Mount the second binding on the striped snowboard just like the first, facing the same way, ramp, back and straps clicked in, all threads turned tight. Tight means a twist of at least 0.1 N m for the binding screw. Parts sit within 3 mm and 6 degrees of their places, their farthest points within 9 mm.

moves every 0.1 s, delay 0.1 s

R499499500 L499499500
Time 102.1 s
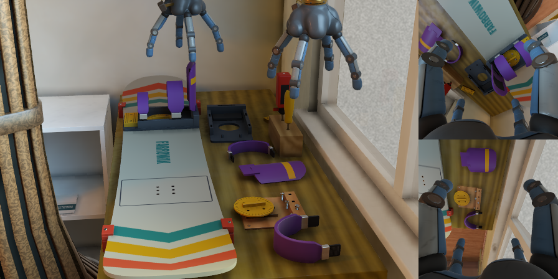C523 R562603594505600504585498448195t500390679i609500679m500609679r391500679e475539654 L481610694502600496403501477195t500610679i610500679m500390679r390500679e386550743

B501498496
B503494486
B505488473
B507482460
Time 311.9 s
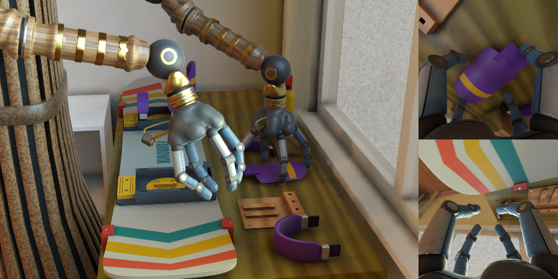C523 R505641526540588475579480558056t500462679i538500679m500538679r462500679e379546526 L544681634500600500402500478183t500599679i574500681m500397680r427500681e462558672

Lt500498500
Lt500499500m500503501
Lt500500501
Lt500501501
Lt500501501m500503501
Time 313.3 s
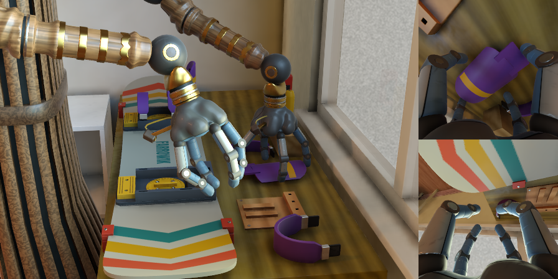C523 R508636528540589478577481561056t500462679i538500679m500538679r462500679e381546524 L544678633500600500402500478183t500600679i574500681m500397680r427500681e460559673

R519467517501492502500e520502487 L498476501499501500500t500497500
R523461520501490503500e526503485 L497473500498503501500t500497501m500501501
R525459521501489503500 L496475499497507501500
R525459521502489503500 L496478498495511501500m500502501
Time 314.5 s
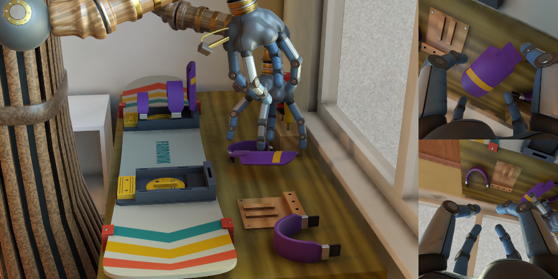C523 R534598560533594507534481592056t500462679i538500679m500538679r462500679e415553517 L537657629491597477405499533184t500603679i574500681m500399681r427500681e449564681

R498499538504482500500 L493492497490515498500t500494500i512500499r489500499
R497499538504482500500 L493491497490515498500t500493500i517500499r484500499
R493499536504483499500e512498495 L492491497491516498500t500495500i514500499m500500499r485500499
R487500533505483499500 L492491497491516498500t500496499m500502499
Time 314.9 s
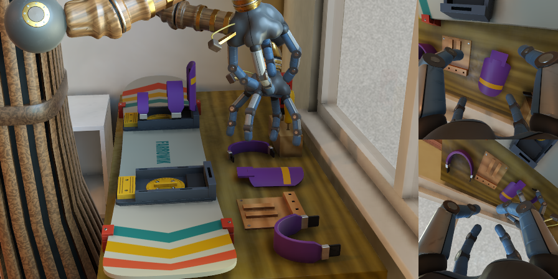C523 R533597577530593521508476597056t500462679i538500679m500538679r462500679e421553516 L534653628486593466416507554177t500595680i589500680m500399680r412500680e447565683

R479500528505483498500 L493491497490515497500m500503499
R471499525505483498500 L492491497489514496500m500504499
R465499522505483498500 L492491497489514496500m500504500
R462500520505483497500 L492491497490515495500m500504500
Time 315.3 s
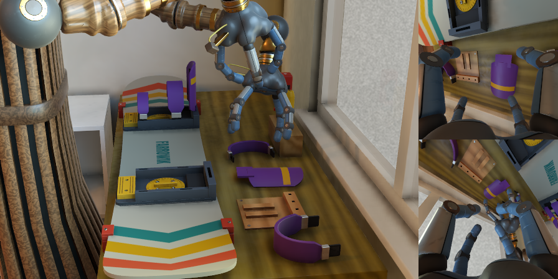C523 R522598589525590534482470593056t500462679i538500679m500538679r462500679e418549509 L531649626481587455432521570169t500593679i592500679m500403679r408500679e446565685

R466503519505485497500 L493491497490514495500m500504500
R472507518505488498500 L493492497489514495500
R481510515504491499500 L493492497489514494500
R489512513502494499500 L493492497489513494500
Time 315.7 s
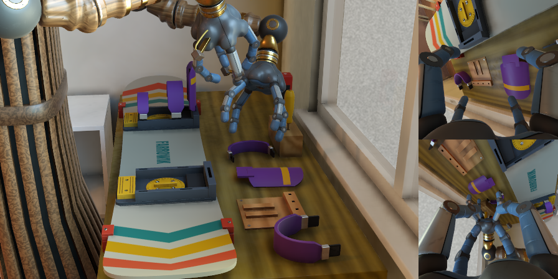C523 R510601599521587545462465586056t500462679i538500679m500538679r462500679e413544504 L527645623477580445453541578166t500593679i592500679m500407679r407500679e445566686

R494511510 L493492497489512493500
R498508507501499500500 L492491497489512493500
R499504504 L491491497489513493500
R499501501500500500500 L492492497488512492500
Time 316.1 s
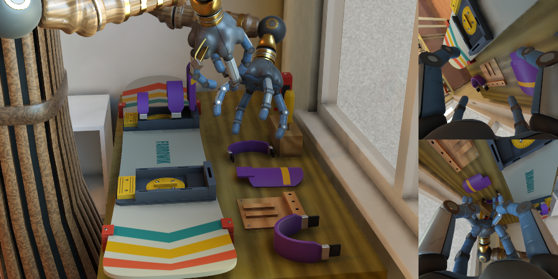C523 R510604601520586546460464585056t500462679i538500679m500538679r462500679e413545504 L524641621473572436474559577166t500593679i592500679m500407679r407500679e444566687

R499500500 L493492497488511492500
L492491497488511492500
L492491497488511491500
L492492497488511491500
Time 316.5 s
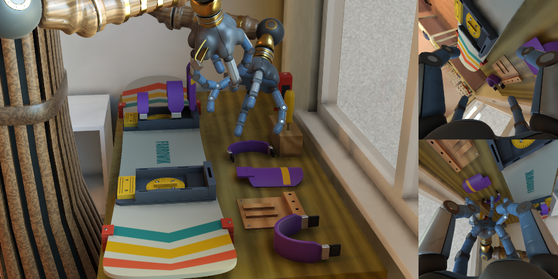C523 R510604601520586546461464585056t500462679i538500679m500538679r462500679e413545505 L521638620470564429492573568166t500593679i592500679m500407679r407500679e443566688

L493491497488510491500
L493491497488509491500
L493492497489509491500
L494493498490507492500
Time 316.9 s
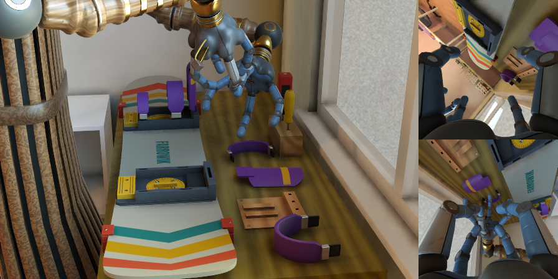C523 R510604601520586546461464585056t500462679i538500679m500538679r462500679e413545505 L518634618467554423512584553166t500593679i592500679m500407679r407500679e443566688

L495495498492505494500
L496497499495504496500
L498497500
hold
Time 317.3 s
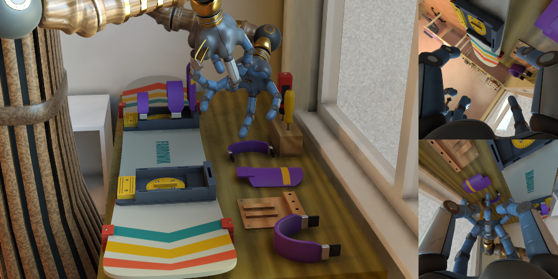C523 R510604601520586546461464585056t500462679i538500679m500538679r462500679e413545505 L517632617466550420521587545166t500593679i592500679m500407679r407500679e443566689

L499499501499500500500
hold
hold
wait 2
L498500501
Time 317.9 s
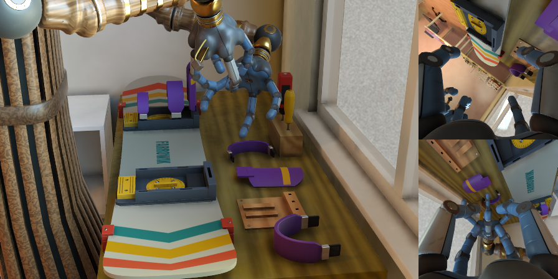C523 R510604601520586546461464585056t500462679i538500679m500538679r462500679e413545505 L517632617465549420521587545166t500593679i592500679m500407679r407500679e443566689

hold
hold
R499501497498501499500 L500501501502499501500t500502501i502500500m500499500r498500500
R498504491496503498500 L501502502504498503500t500507501i508500500m500493500r493500500
R497507485495506497500 L502504502506496504500t500512500i513500500m500488500r487500500
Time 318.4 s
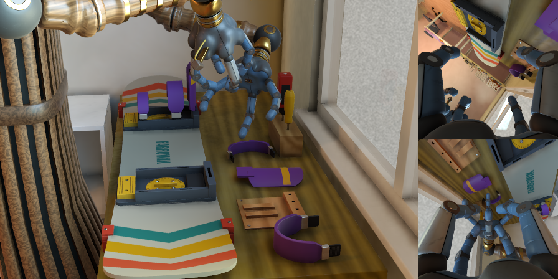C523 R510605599522588543462467587056t500462679i538500679m500538679r462500679e412544504 L517633617466551421518586548171t500596679i595500679m500405679r405500679e443566689

R497510479493509495500 L503506502508494506500t500513500i514500500m500486500r486500500
R497513473490511494500 L503507502510492508500
R497515470489512493500 L505508503512491508500t500504500
R497516468489513492500 L505509503513491509500
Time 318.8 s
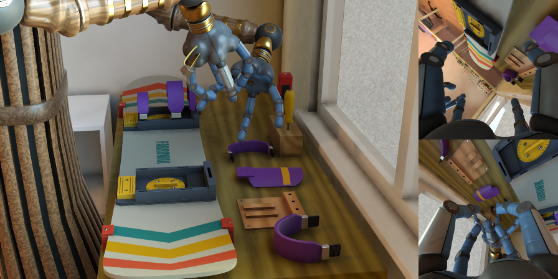C523 R509610588533590529472480594056t500462679i538500679m500538679r462500679e401542505 L519636618468558425505580560195t500609679i609500679m500391679r391500679e443566688

R496516467490513492500 L506509503513490509500
R497517465490513493500 L506509503512489508500
R497519463490514494500 L505509503512489507500
R497520461492514495500 L505510503512489507500
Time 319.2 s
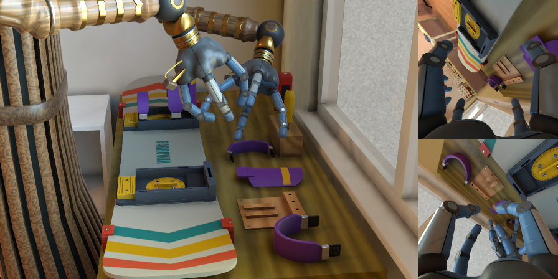C523 R508618572546588507491497600056t500462679i538500679m500538679r462500679e389541510 L522641619471568433485566573195t500609679i609500679m500391679r391500679e444566687

R497521458493514496500e481499511 L505510503512488507500
R498522455494514498500 L505509503512488507500
R498522454496513500500 L506509502511488506500
R498522454497512502500 L506509502511488506500
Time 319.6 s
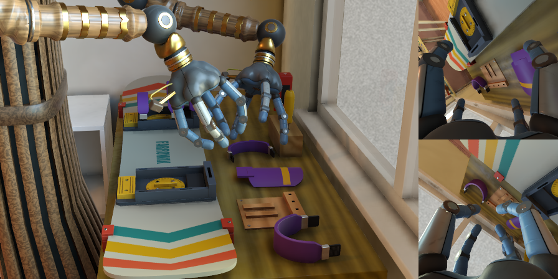C523 R506629549548586487514507599056t500462679i538500679m500538679r462500679e382541515 L526647621476578443462547580195t500609679i609500679m500391679r391500679e445565686

R498521455497511503500 L505509503512487506500
R499519460498510503500 L505509503511487505500e501499493
R499515466498508502500 L505509503511487504500
R499510476498506501500 L505509502511486504500
